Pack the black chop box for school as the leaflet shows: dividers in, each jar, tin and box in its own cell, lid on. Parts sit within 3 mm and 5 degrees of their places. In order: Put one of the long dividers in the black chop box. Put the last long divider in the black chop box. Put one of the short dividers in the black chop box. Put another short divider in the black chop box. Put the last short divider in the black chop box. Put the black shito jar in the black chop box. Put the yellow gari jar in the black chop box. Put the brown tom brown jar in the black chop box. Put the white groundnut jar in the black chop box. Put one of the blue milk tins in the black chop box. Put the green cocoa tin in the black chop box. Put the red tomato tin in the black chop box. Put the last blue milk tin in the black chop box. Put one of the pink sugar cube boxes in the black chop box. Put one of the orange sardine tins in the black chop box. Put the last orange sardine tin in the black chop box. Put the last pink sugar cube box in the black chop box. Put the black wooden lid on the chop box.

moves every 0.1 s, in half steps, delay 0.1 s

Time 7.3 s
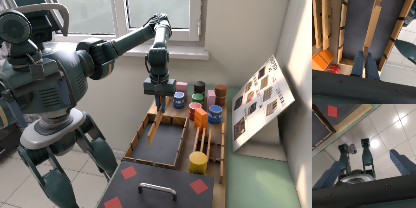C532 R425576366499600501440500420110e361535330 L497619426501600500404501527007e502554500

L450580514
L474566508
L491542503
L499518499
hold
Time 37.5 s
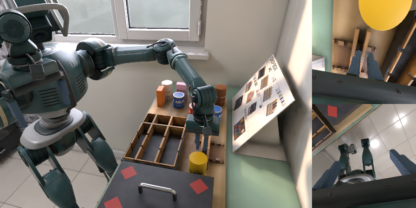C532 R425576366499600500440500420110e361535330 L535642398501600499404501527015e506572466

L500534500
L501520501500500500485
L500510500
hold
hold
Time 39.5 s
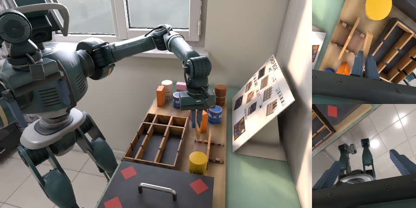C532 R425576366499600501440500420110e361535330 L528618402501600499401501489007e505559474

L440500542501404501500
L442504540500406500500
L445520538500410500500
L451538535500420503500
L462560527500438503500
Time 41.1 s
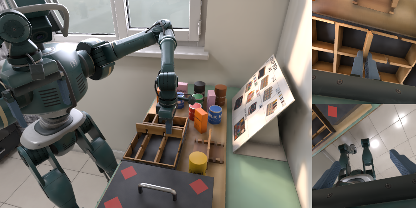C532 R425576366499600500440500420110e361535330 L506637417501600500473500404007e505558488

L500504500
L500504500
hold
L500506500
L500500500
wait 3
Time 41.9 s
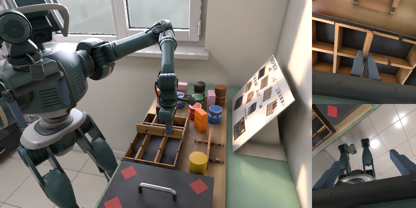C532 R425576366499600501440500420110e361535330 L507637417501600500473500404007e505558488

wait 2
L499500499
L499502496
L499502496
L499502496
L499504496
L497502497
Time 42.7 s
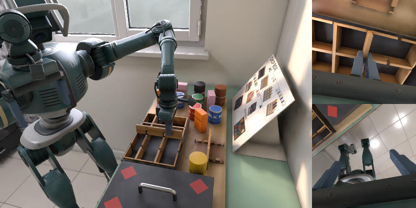C532 R425576366499600500440500420110e361535330 L506638416501600500473500404007e505558487

hold
L497502500
L497504500
L500506500500500503500
L500506500501500504500
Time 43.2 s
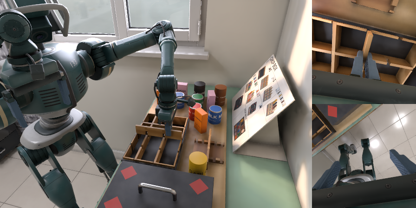C532 R425576366499600500440500420110e361535330 L506639417501600500473500404007e505558487

L501506499501500507500
L503506497
L506504497
L503510497499500496500
L499514499497500491500
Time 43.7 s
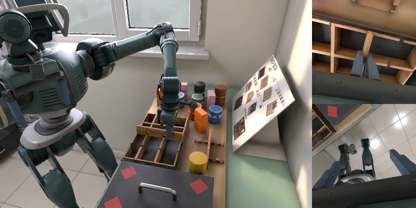C532 R425576366499600500440500420110e361535330 L507640416497600501473500404007e506560486

L499512499
hold
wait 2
L501504499
L501508499
L501510499
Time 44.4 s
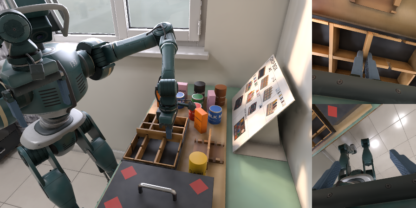C532 R425576366499600500440500420110e361535330 L506642416501600500473500404007e506560486

L501510499
L501512499
L501512499
L501512499
L501512499
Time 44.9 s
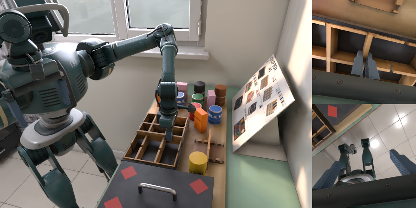C532 R425576366499600500440500420110e361535330 L506645416501600500473500404007e506561485

L500512500
L500512500
L501512499
L501512499
hold
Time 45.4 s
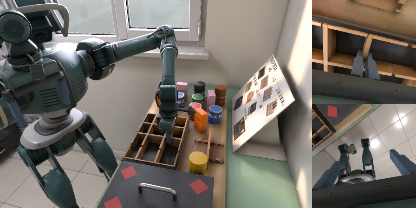C532 R425576366499600500440500420110e361535330 L506648416501600500473500404007e507563485

L500500500
hold
hold
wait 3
L500500500500500500510
L500500500500500500508
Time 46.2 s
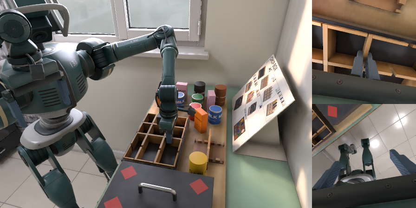C532 R425576366499600501440500420110e361535330 L506648416501600500473500404007e507563485

hold
hold
L500492500
L500478500
L500460500
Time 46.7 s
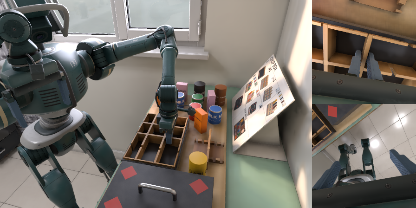C532 R425576366499600500440500420110e361535330 L506647416501600500473500404015e507563485

L500446500
L504452496500506500500
L514472492500518500500
L530490483500538500500
L548498469500562500500
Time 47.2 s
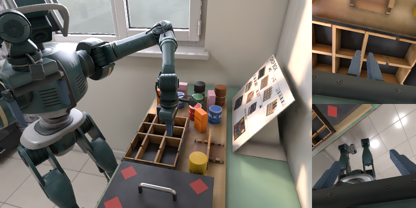C532 R425576366499600500440500420110e361535330 L508637416501600499467500406015e506559487

L562502461501582499500
L570502457501594499500e503518451
L575500455500600500500
L577500453500602500500
L572500455499598499500
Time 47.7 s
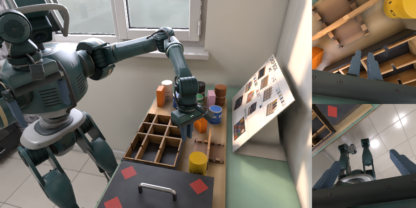C532 R425576366499600500440500420110e361535330 L524636406500600500412500452015e507564476

L565500459499590499500
L552506468500572497500
L538516479500550497500
L522516488499528499500
hold
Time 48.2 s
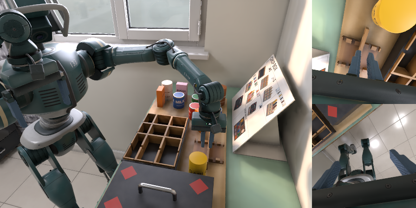C532 R425576366499600500440500420110e361535330 L540638396500600500403500522015e505572462

hold
L500500500
hold
L500508500
L500518500
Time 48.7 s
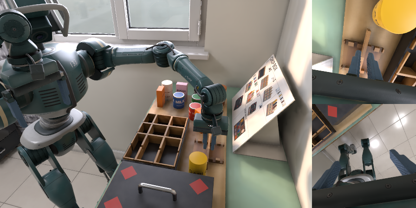C532 R425576366499600500440500420110e361535330 L541639396501600499404501527015e505573461

L500532500
L500542500
L500540500
L500528500
L500514500500500500485
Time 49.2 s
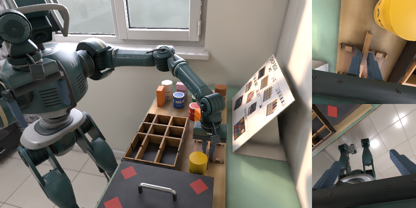C532 R425576366499600501440500420110e361535330 L541648396500600499404501527015e505577460

hold
hold
hold
L500492500
L500478500
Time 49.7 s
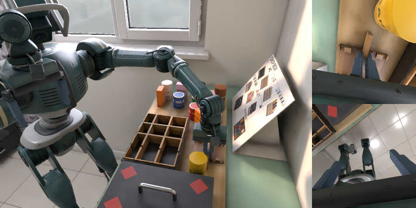C532 R425576366499600500440500420110e361535330 L541649396500600499404501527007e505578460

L500452500
L500424500
L496404501500494500500e495444507
L486398502501484501500e493442510
L470408503501466501500
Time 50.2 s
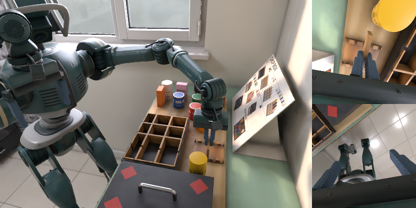C532 R425576366499600501440500420110e361535330 L540632396501600499403501523007e505570462

L450432505501444501500
L435458509500424500500
L422482510500410500500
L416496510501404501500
L416500510501402501500e492466521
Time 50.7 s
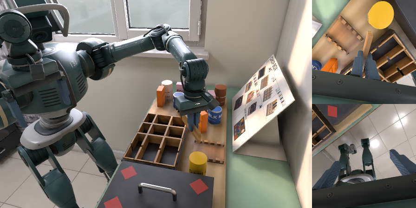C532 R425576366499600501440500420110e361535330 L522618398501600499411501454007e504557470

L418510508500402500500e491468517
L420526508499408501500e493478510
L435548509500422503500
L453570505500444503500
L470572503500466500500
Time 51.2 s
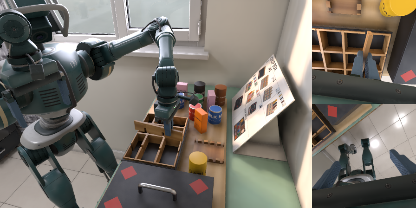C532 R425576366499600501440500420110e361535330 L503628400501600500466500406007e503553472

L486556502500484500500
L497532500
hold
hold
hold
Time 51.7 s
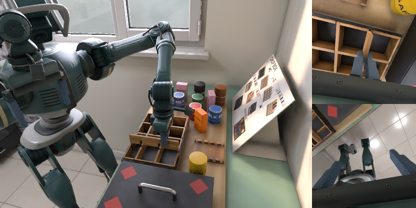C532 R425576366499600500440500420110e361535330 L502636400501600500473500404007e504556470

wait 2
L500502500
L501506499
L501508499
L500506500
hold
L499504501
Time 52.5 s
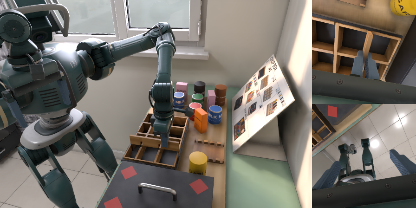C532 R425576366499600500440500420110e361535330 L502637400501600500473500404007e504557470

L500504500
L500504500
L500500500
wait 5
L500500497
L499502496
L499502496
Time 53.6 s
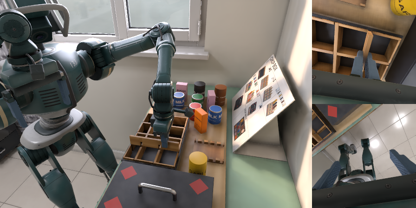C532 R425576366499600500440500420110e361535330 L502638400501600500473500404007e504557470

L499502496
L499504496
L497504497
hold
L497502500
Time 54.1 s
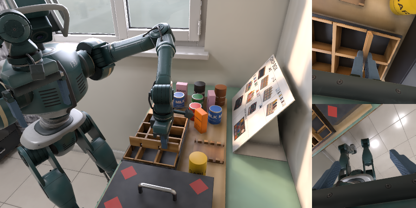C532 R425576366499600500440500420110e361535330 L502638399501600500473500404007e504557469

hold
L499504501500500503500
L500506500501500504500
L501508499501500504500
L504506499501500504500
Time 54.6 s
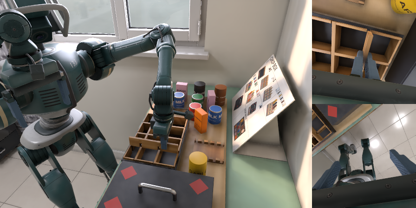C532 R425576366499600500440500420110e361535330 L501639399499600500473500404007e504558469

L506504497
L503510497499500496500
L499514499496500493500
L499512499497500494500
hold
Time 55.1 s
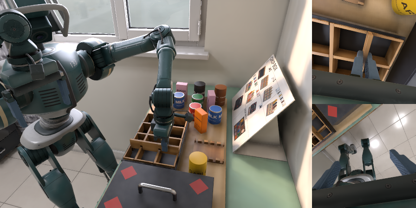C532 R425576366499600500440500420110e361535330 L502642399501600499473500404007e504559468

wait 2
L501502499
L500504497
L500508497
L501510499
L501510499
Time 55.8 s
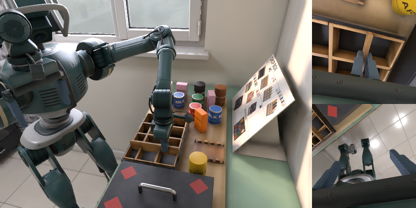C532 R425576366499600500440500420110e361535330 L502643399501600500473500404007e504559468

L501510499
L501512499
L501512499
L501512499
L501512499
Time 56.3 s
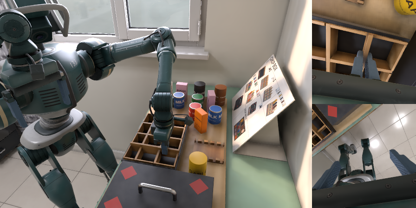C532 R425576366499600500440500420110e361535330 L502646399501600500473500404007e504561467

L501512499
L501512499
L501510499
hold
L500500500
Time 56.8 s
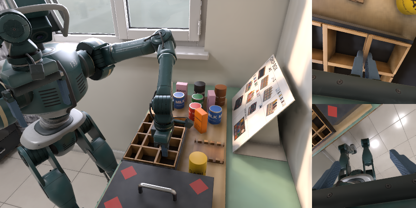C532 R425576366499600500440500420110e361535330 L502648399501600500473500404007e505562467

hold
hold
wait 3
L501500499500500500510
L501500499500500500508
hold
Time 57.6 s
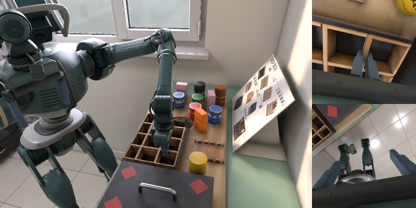C532 R425576366499600500440500420110e361535330 L502648399501600500473500404012e505562467

hold
L500494500
L500480500
L499458501
L500430503
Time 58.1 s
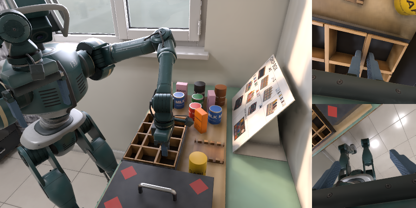C532 R425576366499600501440500420110e361535330 L502645399501600500473500404015e505561467

L507414513500500500540
L517418533500500500540
L529438561500500500540
L541464585500500500540
L548486605501500501539e499502602
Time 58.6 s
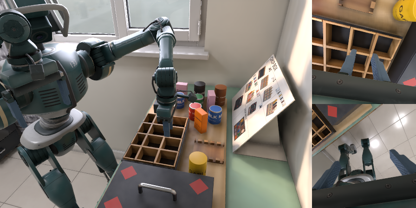C532 R425576366499600501440500420110e361535330 L506626408501600499473499404039e504553478

L554496614e493510607
L554500617e487518607
L554502617e483532606
L554500617501500499500e479548604
L554500617
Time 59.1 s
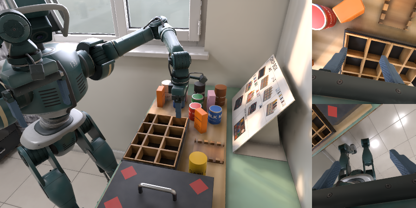C532 R425576366499600501440500420110e361535330 L522625442501600499473499404074e500560513

L556500617
L556500617
L555500615
L556500617
L556500617
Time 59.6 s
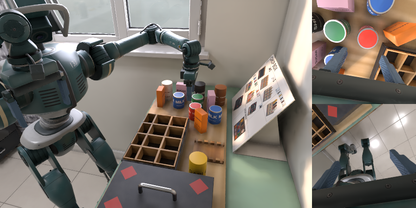C532 R425576366499600501440500420110e361535330 L535625469501600499473499404074e493570530

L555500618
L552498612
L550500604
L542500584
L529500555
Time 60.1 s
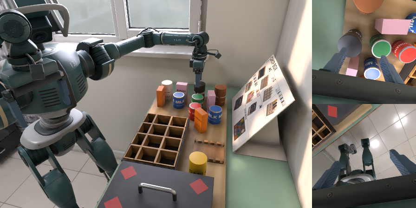C532 R425576366499600501440500420110e361535330 L548626499501600499473499404074e486577539

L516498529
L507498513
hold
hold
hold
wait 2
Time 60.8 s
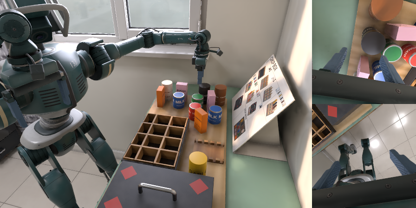C532 R425576366499600500440500420110e361535330 L551626505501600500473500404074e485578540

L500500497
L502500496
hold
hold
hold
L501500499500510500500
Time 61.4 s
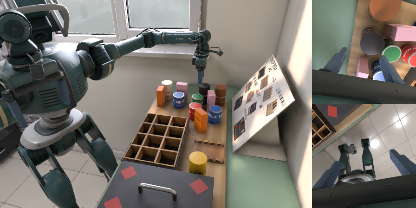C532 R425576366499600500440500420110e361535330 L551626504501600500473500404074e485578539

L503500497501522501500
L506500492503542500500
L509500489501562499500e506486489
L512500486500578500500
L515498484500586500500
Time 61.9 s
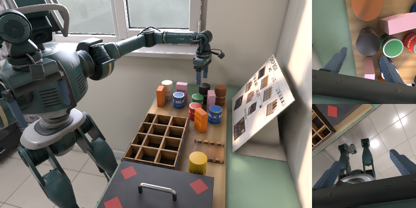C532 R425576366499600500440500420110e361535330 L553626502501600500440501420074e487576538

L513502485500584500500
L512500486500574500500
L507502490500552500500
L505502493500532500500
L501512499500516500500
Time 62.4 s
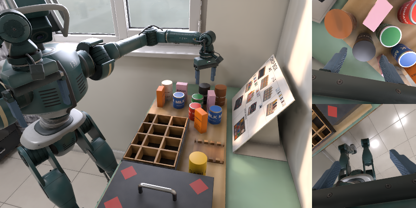C532 R425576366499600500440500420110e361535330 L556626499501600500404501471074e489574535

L500522500
L500538500
L500548500
L500548500
L500540500
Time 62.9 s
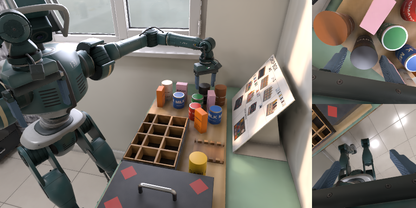C532 R425576366499600500440500420110e361535330 L556634499501600500403501476074e490575534

L500528500
L500518500500500500473
hold
hold
hold
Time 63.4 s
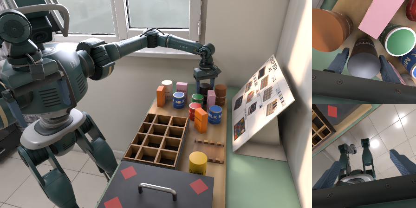C532 R425576366499600500440500420110e361535330 L556640499501600500403501476057e490576534

hold
hold
L500498500
L500486500
L500466500
L500436500
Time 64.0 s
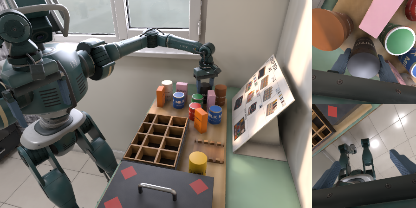C532 R425576366499600500440500420110e361535330 L556638499501600500403501476056e490576534

L499410499
L499394499
L499392496
L489410483
L479434462
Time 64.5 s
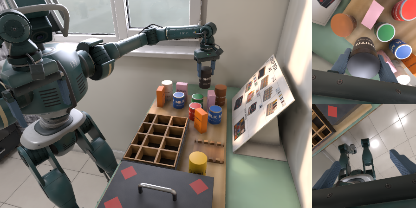C532 R425576366499600500440500420110e361535330 L555614498501600500403501475056e490572534

L461464435
L448484412e506484489
L440496397e511480482
L436498390e515480475
L434500384e520476465
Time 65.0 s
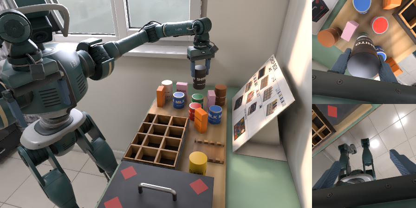C532 R425576366499600500440500420110e361535330 L543607478501600500403501476056e492568531

L432500386e521472458
L432500386e525468447
L435502386e526468437
L436518387e527472432
L436536390499500501500e525478427
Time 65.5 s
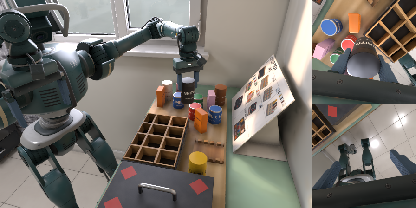C532 R425576366499600500440500420110e361535330 L526608448501600500403501476056e498561518

L442560399e524488426
L450572413
L464564438
L476544459
L489522480
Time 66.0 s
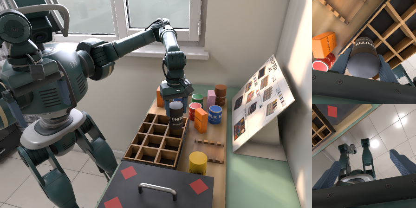C532 R425576366499600500440500420110e361535330 L513624425501600500403501476056e504559498

hold
hold
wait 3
L500498503
hold
hold
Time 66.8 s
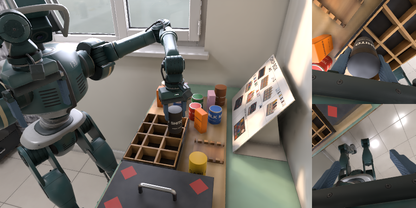C532 R425576366499600500440500420110e361535330 L512625424501600500403501476056e504559498

hold
L500508497
L500518497497500500500
L500534497
L500546500
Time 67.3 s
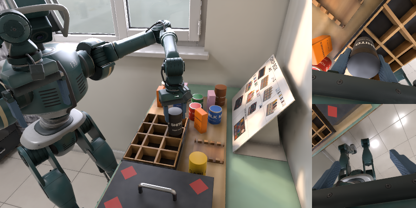C532 R425576366499600501440500420110e361535330 L513627424501600499403500476056e505560498

L500546500
L500538500
L499524499
L500514500
hold
